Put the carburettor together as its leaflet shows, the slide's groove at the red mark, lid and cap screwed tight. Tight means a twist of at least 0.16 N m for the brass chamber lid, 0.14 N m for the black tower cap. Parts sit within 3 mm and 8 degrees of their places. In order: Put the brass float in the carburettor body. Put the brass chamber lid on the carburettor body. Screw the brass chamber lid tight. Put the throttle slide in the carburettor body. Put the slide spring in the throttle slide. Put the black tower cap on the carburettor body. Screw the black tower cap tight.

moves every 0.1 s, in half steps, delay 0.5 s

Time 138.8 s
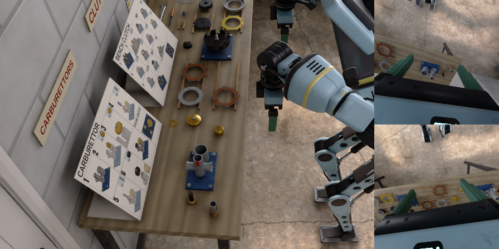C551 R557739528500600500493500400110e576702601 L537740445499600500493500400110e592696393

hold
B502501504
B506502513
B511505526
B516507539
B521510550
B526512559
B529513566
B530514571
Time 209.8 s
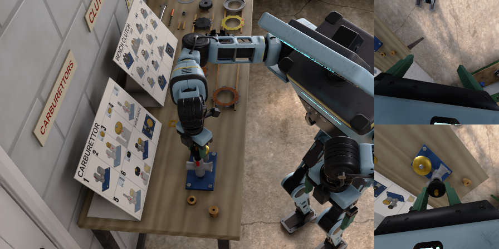C551 R479782444500600500574500433041e482739521 L561740367499600500554500416110e637696358

R500508500500474500500
R500504500500468500500
R500506500500468500500
R500506500500468500500
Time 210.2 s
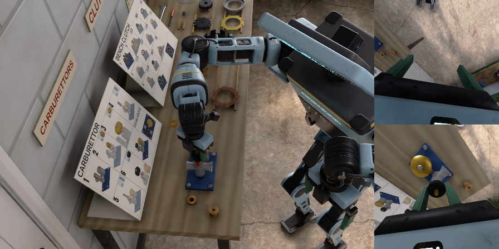C551 R480788444500600500579500438041e481742521 L561740367499600500554500416110e637696358

R500508500499470498500
R499508498499482498500
hold
hold
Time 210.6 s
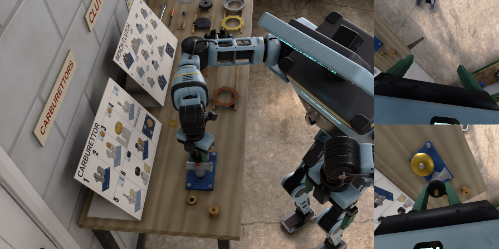C551 R480789444500600500590500457041e481743521 L561739367499600500554500416110e637696358

R499508498500528500500e501492502
R497508497500554500500
R499508498499564498500
R502504499499566498500
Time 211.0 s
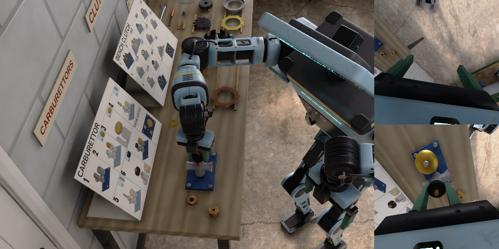C551 R480789444500600500595500469041e481743521 L561740367499600500554500416110e637696358

R503498501500566500500
R503496501500558500500
R503496501500510500500
R501496502500460500500
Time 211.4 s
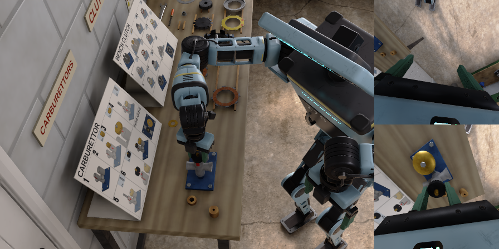C551 R479790444500600500581500441041e481742521 L561740367499600500554500416110e637696358

R501496502500438500500
R501496502500434500500
R501496502500432500500e500498500
R501498502500436500500
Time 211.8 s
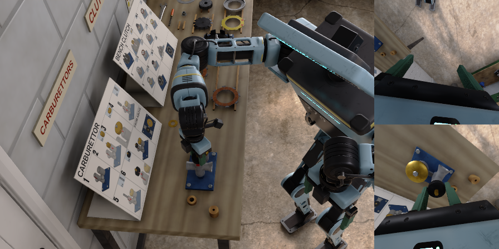C551 R479790444500600500554500416041e481742521 L561740367499600500554500416110e637696358

R500500500500460500500
hold
hold
R500504500
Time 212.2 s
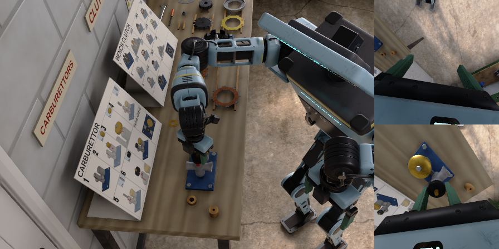C551 R479790444500600500585500448041e481743521 L561740367499600500554500416110e637696358

R500506500500504500500
R500504500500526500500
R501504502500556500500
R500504500500586500500e501492502
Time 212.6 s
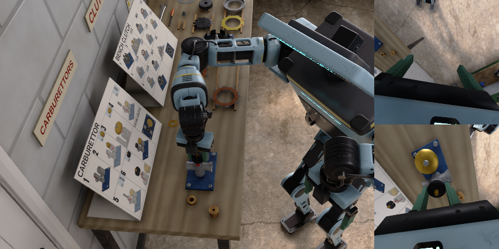C551 R479790444500600499595500469041e481743521 L561740367499600500554500416110e637696358

R502504499500606500500
R503504501500614500500
R501504502500616500500
R501504502500616500500e501492502
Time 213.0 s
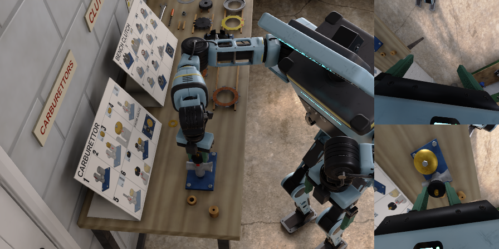C551 R479790444500600499590500457041e481743522 L561740367499600500554500416110e637696358

R501504502500616500500
R501504502500618500500
R501504502500618500500
R501504502500616500500e502488504
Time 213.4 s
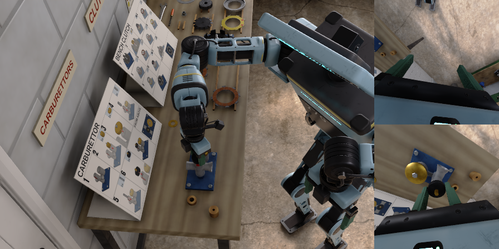C551 R479790444500600499533499406041e481742522 L561740367499600500554500416110e637696358

R501504502500616500500
R501504502500618500500
R501504502500618500500
R501504502500616500500
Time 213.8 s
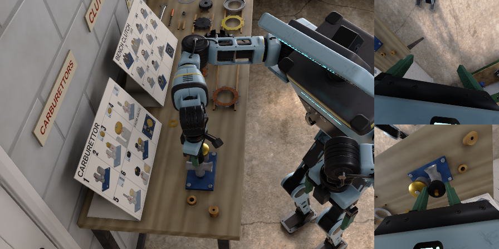C551 R479791444500600500439500420041e481741521 L561740367499600500554500416110e637696358

R501504502500616500500e502488499
R501504502500616500500
R501504502501616502500
R501504502501618502500
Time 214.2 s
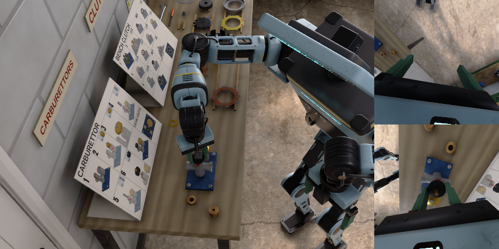C551 R479791444500600500400500495041e482739521 L561740367499600500554500416110e637696358

R503504501500618500500e503486501
R503504501500616500500
R503504501500616500500
R503504501500616500500
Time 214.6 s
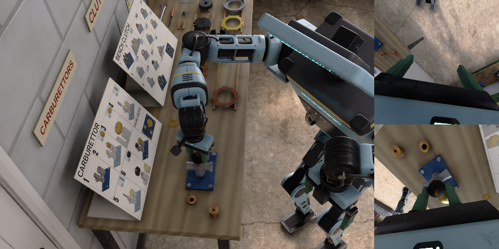C551 R479791444500600500424500565041e482737522 L561740367499600500554500416110e637696358

R503504501500616500500
R503504501500616500500e502488499
R503504501500614500500
R503504501500598500500e504486500
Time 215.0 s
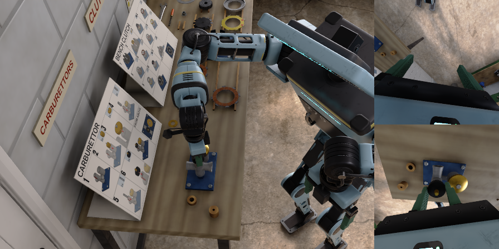C551 R479791444500600499502501600041e483734522 L561740367499600500554500416110e637696358

R503504501500574500500
R503504501500540500500
R503504501500514500500
hold
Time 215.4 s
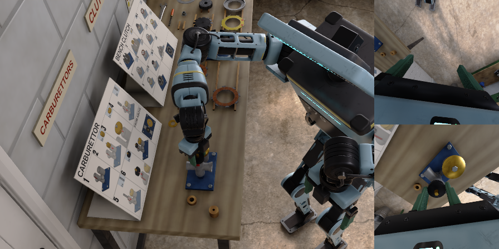C551 R479791444499600500577500563041e483732521 L561739367499600500554500416110e637696358

hold
R500500500
hold
hold
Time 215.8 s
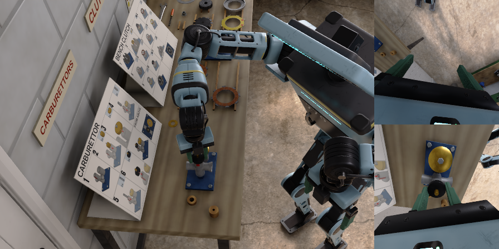C551 R479791444500600500597500523041e484730521 L561740367499600500554500416110e637696358

hold
R500500500500500500511
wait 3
R500500500500498500500
R500500500500478500500
R503500501500450500500
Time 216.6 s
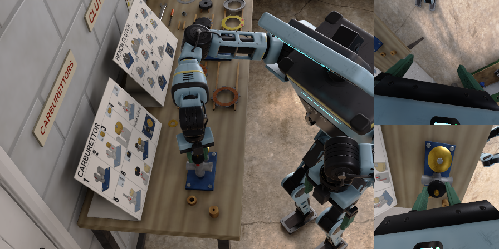C551 R479791444500600500597500523050e484730521 L561740367499600500554500416110e637696358

R503500501500422500500
R500500500500402500500
R500500500500392500500
R500502500502390499500
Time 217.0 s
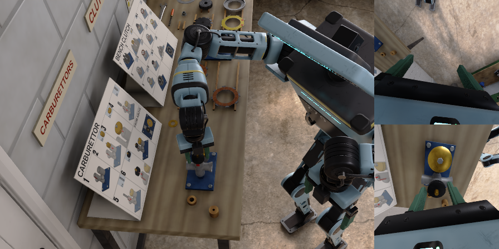C551 R479791444500600500594500534052e483731521 L561740367499600500554500416110e637696358

R500500500502390499500e499504498
R500500500500390500500
R500500500500390500500
R500502500500390500500
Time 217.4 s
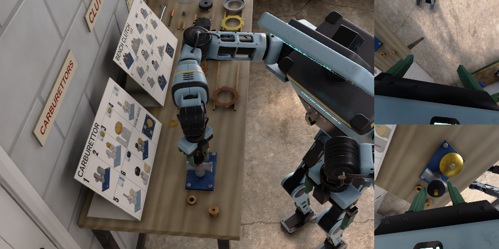C551 R480791444500600500545500589052e483734522 L561740367499600500554500416110e637696358

R499500498499390498500
R500500500499390498500
R498500501500390500500e499504498
R500500500500390500500
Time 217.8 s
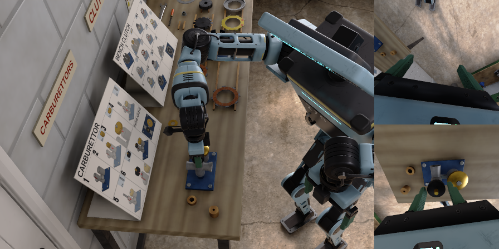C551 R480791444499600500475500597052e482735522 L561740367499600500554500416110e637696358

R500500500500390500500
R500500500500390500500
R500500500500388500500
R500500500500388500500e500500500
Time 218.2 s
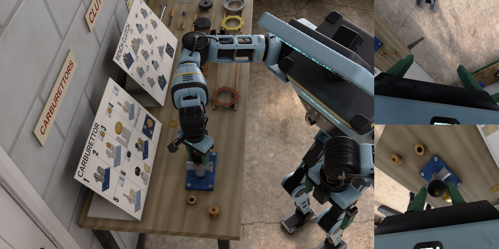C551 R479791444500600500411500546052e482738522 L561740367499600500554500416110e637696358

R500500500500390500500
R500500500500390500500
R500502500502390499500
R500500500502390499500
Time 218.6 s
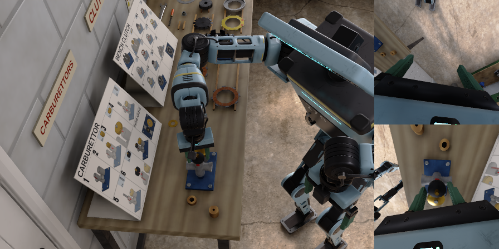C551 R479791444500600500411500455052e482740522 L561740367499600500554500416110e637696358

R500500500500390500500
R500500500500390500500e500500504
R500500500500390500500
R500500500500390500500
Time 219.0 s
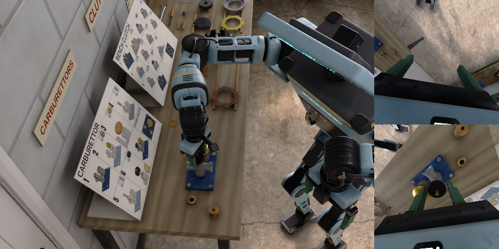C551 R479791444500600500464500407052e481741521 L561740367499600500554500416110e637696358

R500500500502390499500
R500500500502390499500
R500500500500408500500
R500502500500430500500
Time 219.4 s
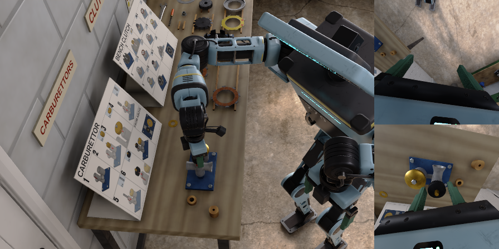C551 R479791444500600500545500411052e481742522 L561740367499600500554500416110e637696358

R500500500500458500500
R500500500500482500460
R500500500500494500460
R500500500500498500460
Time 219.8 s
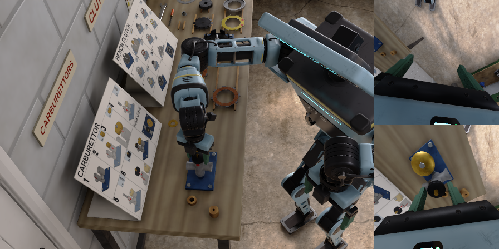C551 R479791444500600500597500474052e481744521 L561740367499600500554500416110e637696358

R502500499500500500490
R502500499500502500490
R502500499500522500490e501492502
R502500499500550500500
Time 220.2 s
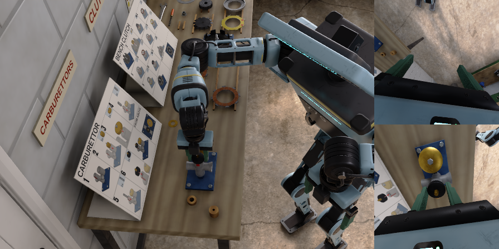C551 R479791444500600500599500488041e481745521 L561740367499600500554500416110e637696358

R502500499500578500500
R502500499500598500500
R500500500500608500500e501492502
R500500500500610500500
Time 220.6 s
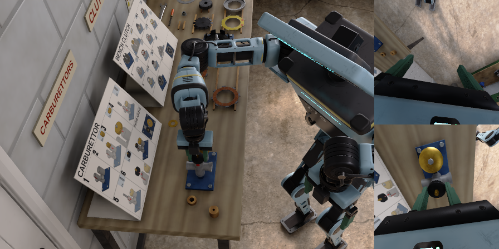C551 R479791444500600500597500477041e481744521 L561740367499600500554500416110e637696358

R500500500500612500500
R500500500498612501500
R500500500498610501500e501490502
R501500502500610500500
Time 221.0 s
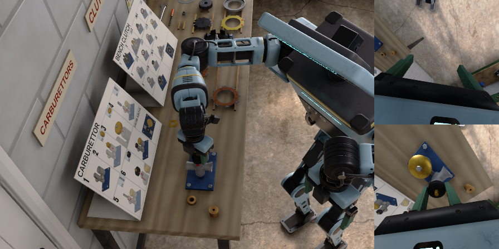C551 R479791444500600500564500423041e481743521 L561740367499600500554500416110e637696358

R501500502500610500500
R501500502500610500500
R501500502501610502500e502490504
R501500502501610502500
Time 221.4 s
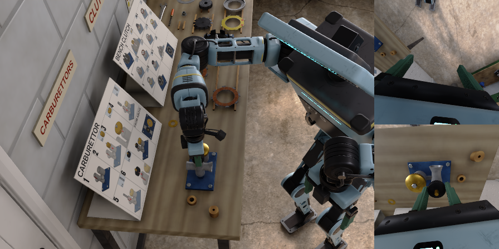C551 R479791444500600500486500401041e481741521 L561740367499600500554500416110e637696358

R501500502500610500500
R501500502500610500500e502490504
R501500502501610502500
R501500502501610502500
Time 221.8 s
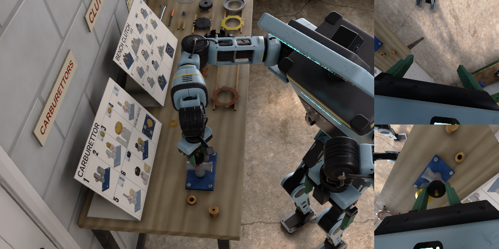C551 R479791444500600500412500453041e482740521 L561739367499600500554500416110e637696358

R501500502501610502500
R501500502501610502500e502488499
R503500501501610502500
R503500501501610502500
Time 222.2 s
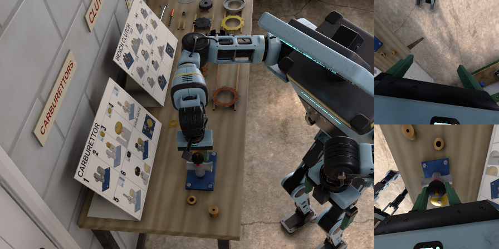C551 R479791444500600500403500524041e482738521 L561740367499600500554500416110e637696358

R503500501500610500500
R503500501500610500500e503486497
R503500501502610499500
R503502501500610500500
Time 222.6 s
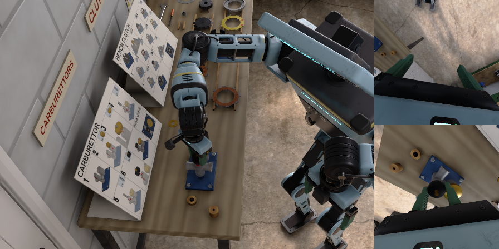C551 R479791444500600499453500588041e482736522 L561740367499600500554500416110e637696358

R503502501500610500500
R503502501500608500500e501486497
R503500501500594500500
R503500501500576500500
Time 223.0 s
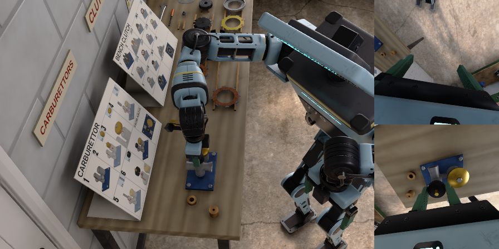C551 R479791444500600500534500594041e483734522 L561739367499600500554500416110e637696358

R503500501500546500500
R502500499500518500500
hold
hold
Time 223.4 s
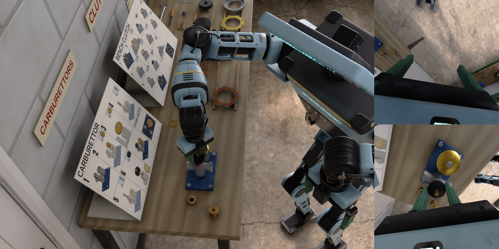C551 R479791444500600500590500543041e483732521 L561740367499600500554500416110e637696358

R503500501500498500511
hold
R500500500
hold
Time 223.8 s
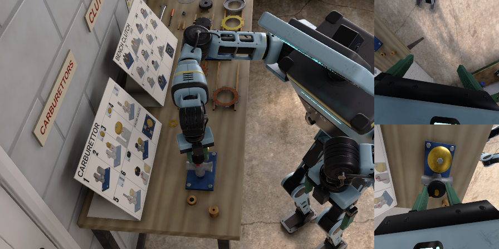C551 R479791444500600500597500522041e483731521 L561740367499600500554500416110e637696358

R499500498500498500500
R500500500500478500500
R500500500500450500500
R500500500500422500500
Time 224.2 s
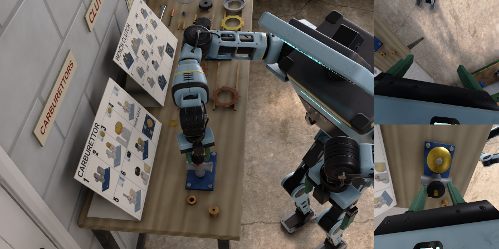C551 R480791444500600500597500523052e483731521 L561740367499600500554500416110e637696358

R500500500500402500500e498506501
R500500500502392499500
R500500500502390499500
R500500500500390500500
R498500501500390500500
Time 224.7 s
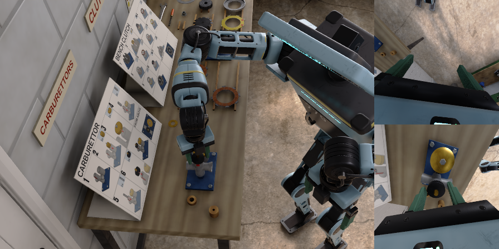C551 R479791444500600500588500547052e483733521 L561740367499600500554500416110e637696358

R500500500500390500500e498508501
R500500500499390498500
R500500500500390500500
R500500500500390500500e499504498
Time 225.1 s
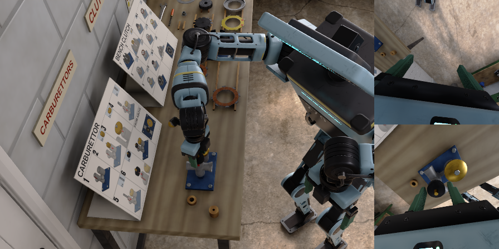C551 R479791444500600500516500599052e482735521 L561740367499600500554500416110e637696358

R500500500500390500500
R500500500500390500500
R500500500500390500500
R500500500502390499500
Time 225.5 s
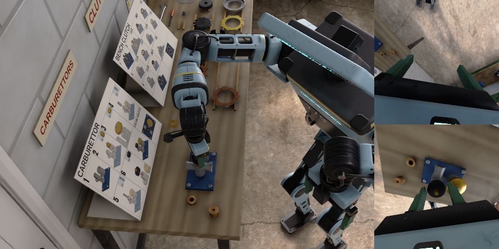C551 R479791444500600500446500584052e482737522 L561740367499600500554500416110e637696358

R500500500502390499500e500502500
R500502500500390500500
R500500500500390500500
R500500500500388500500
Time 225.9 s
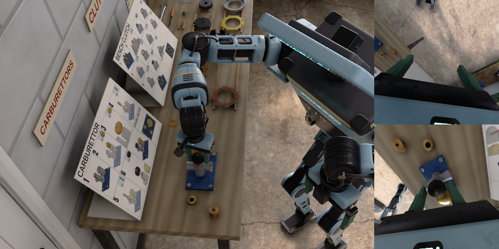C551 R479791444500600500401500516052e482739522 L561740367499600500554500416110e637696358

R500500500499390498500
R500500500502390499500e500502500
R500500500500390500500
R500500500500388500500
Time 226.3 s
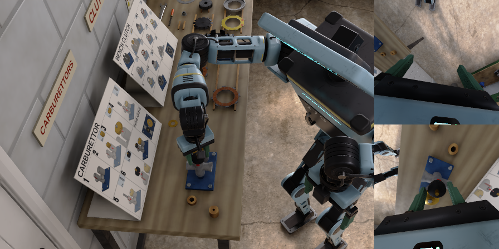C551 R479791444500600500422500437052e481741522 L561740367499600500554500416110e637696358

R500502500502390499500
R500500500502390499500
R500500500500390500500e500500500
R500500500500392500500
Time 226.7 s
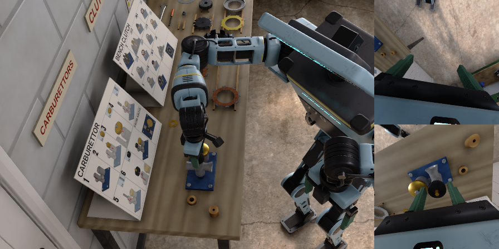C551 R479791444500600500494500400052e481742522 L561739367499600500554500416110e637696358

R500500500500408500500
R500500500500430500500
R500502500500456500500
R500502500500480500460
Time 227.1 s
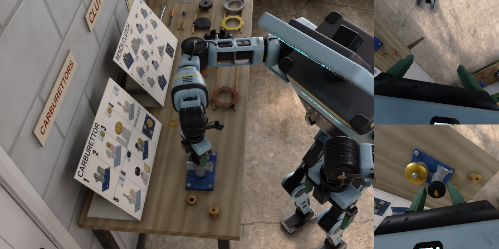C551 R479791444500600500571500429052e481743521 L561740367499600500554500416110e637696358

R500500500500494500460
R500498500500500500460
R503498501500502500490
R503498501500502500490
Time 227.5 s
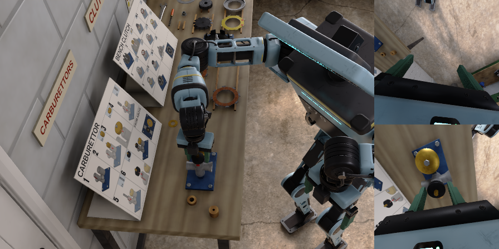C551 R479791444500600500599500484052e481744521 L561740367499600500554500416110e637696358

R502498499500522500490
R502498499500550500500
R502498499500578500500e501492502
R503498501500598500500
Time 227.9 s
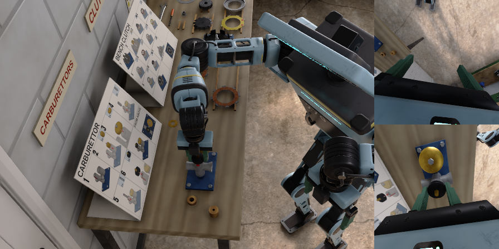C551 R479791444500600500599500489041e481744521 L561740367499600500554500416110e637696358

R501498502500608500500
R500498500500610500500
R500498500500610500500e501492502
R500498500500610500500
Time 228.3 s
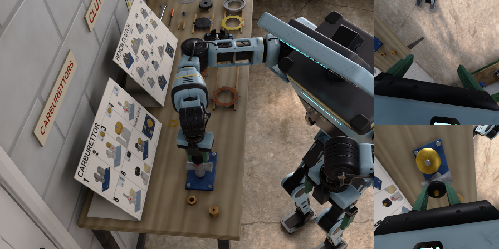C551 R479791444500600500593500463041e481744521 L561740367499600500554500416110e637696358

R501500502500610500500
R501500502498610501500e502486504
R501500502500610500500
R501500502500612500500
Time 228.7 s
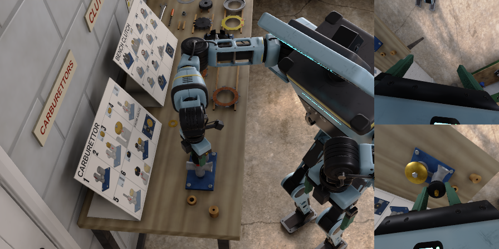C551 R479791444500600500528500404041e481743521 L561740367499600500554500416110e637696358

R501500502501612502500
R501500502501610502500
R501500502500610500500
R501500502500610500500e502488504
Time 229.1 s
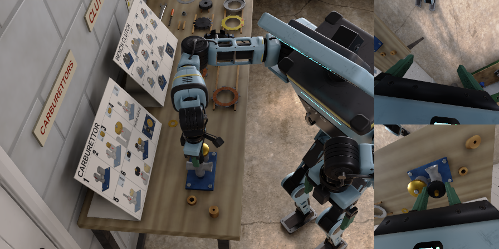C551 R479791444500600500457500410041e481741522 L561739367499600500554500416110e637696358

R501500502501610502500
R501500502501610502500
R501500502501610502500
R501500502501610502500e502488499
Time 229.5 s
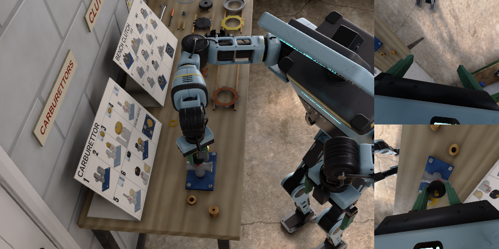C551 R479791444500600500404500472041e482740521 L561740367499600500554500416110e637696358

R503500501501610502500
R503500501501610502500
R503500501500610500500
R503500501500610500500e503486501
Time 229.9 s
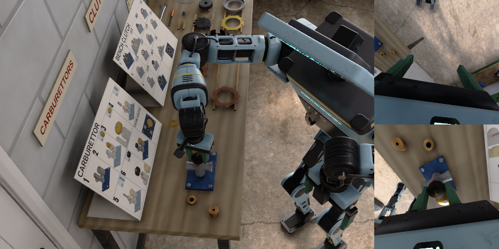C551 R479791444500600500421500561041e482738522 L561740367499600500554500416110e637696358

R503500501500610500500
R503500501500610500500
R503500501500610500500
R503500501500610500500e502486499
